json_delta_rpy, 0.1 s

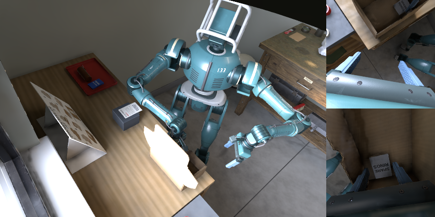R 464 -34 899, -1 0 -100, 88 -47 -1, 62. L 453 227 1012, 9 -35 -93, -97 -26 0, 100. Base. Camera 1155 64 1957, -65 -17 -74, -37 92 11

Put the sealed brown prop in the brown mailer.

{"right": {"position": {"x": -0.9, "y": 1.7, "z": 26.7}}}
